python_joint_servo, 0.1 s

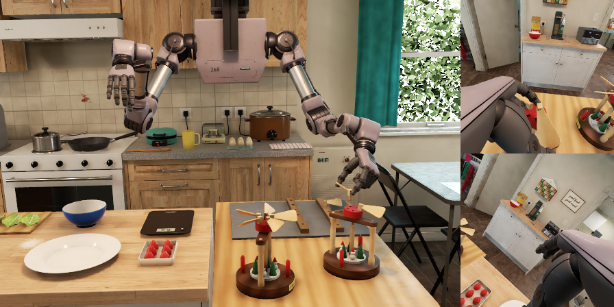R joints 26 24 125 29 -95 8, 549 -320 1351, 25 4 -97, 95 16 26, 96, tips 15 -12 123, 26 105 124, 5 106 125, -16 106 122, -40 102 103. L joints 20 21 81 42 -57 26, 619 335 1093, 16 -61 -78, -94 -33 7, 47, tips 15 -4 124, 24 -90 125, 5 -44 67, -12 -41 60, -27 -39 55. Torso joints 787. Base. Camera 1888 -34 1485, -98 1 -21, 2 100 -2
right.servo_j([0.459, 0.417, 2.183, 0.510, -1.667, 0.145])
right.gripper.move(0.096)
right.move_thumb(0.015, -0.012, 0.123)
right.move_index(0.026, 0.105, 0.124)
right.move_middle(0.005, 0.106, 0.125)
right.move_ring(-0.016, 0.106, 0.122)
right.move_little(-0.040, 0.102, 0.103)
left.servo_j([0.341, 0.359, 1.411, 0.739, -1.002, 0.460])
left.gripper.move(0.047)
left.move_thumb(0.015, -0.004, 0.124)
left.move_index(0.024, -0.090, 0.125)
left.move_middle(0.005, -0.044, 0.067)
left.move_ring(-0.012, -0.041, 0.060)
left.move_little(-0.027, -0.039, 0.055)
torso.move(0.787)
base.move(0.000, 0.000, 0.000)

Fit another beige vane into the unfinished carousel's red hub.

left.servo_j([0.342, 0.351, 1.383, 0.736, -0.978, 0.448])
left.gripper.move(0.032)
left.move_thumb(0.016, -0.010, 0.124)
left.move_index(0.023, -0.085, 0.126)
left.move_ring(-0.011, -0.041, 0.060)
